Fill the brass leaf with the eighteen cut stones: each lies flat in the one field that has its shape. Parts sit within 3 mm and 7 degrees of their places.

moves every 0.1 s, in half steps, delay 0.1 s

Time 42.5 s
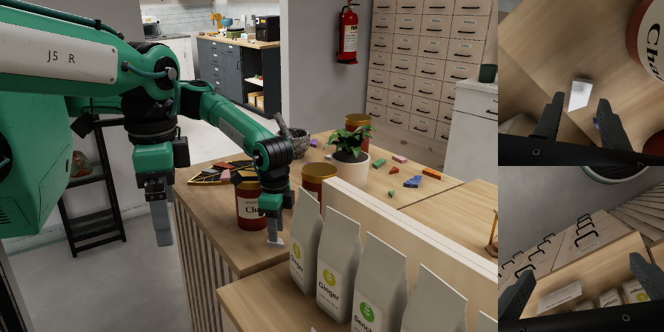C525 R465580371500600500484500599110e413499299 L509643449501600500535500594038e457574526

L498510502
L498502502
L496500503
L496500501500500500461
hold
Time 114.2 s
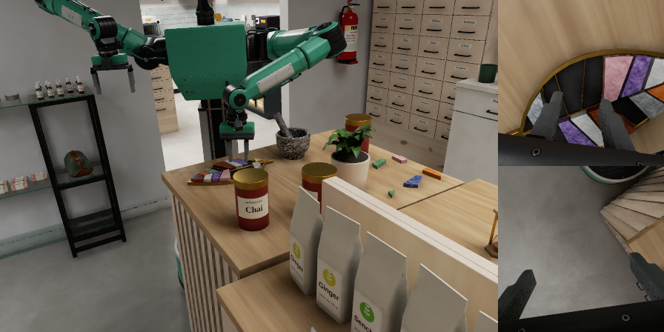C525 R377580590500600500600500501110e312499652 L490632551497600500400497507042e573543591

L627478531502492498500
L629478528502492500500e590492586
L629480528502492500500
L628480526500490498500
L628482524500490498500
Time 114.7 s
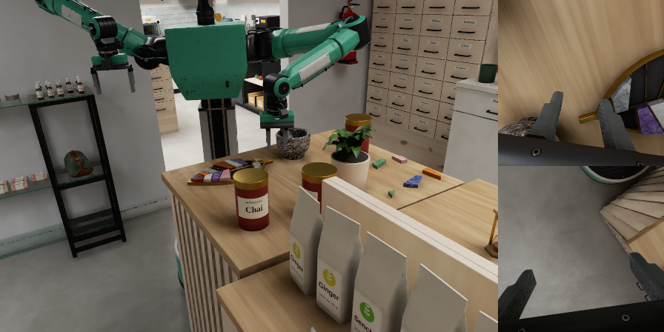C525 R377580590500600500600500501110e312499652 L523627559498600500400498499042e597542615

L629488520502490498500e561512595
L631494518502492498500e550514589
L631498518500492498500e544516590
L631498516500490498500
L632500514502490498500
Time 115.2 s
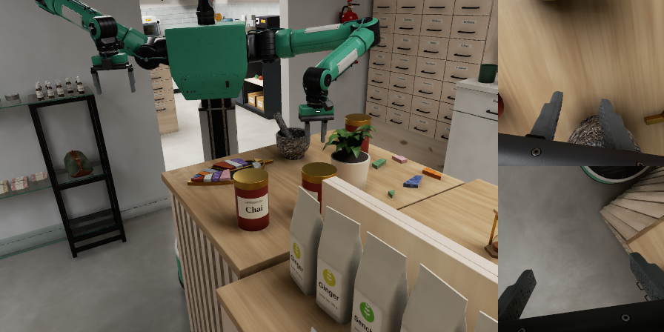C525 R377580590500600500600500501110e312499652 L557625563498600500400498491042e610547640

L630498510500490498500
L630498510500490498500
L631500508500490498500
L629504504500492498500
L628512502500492498500
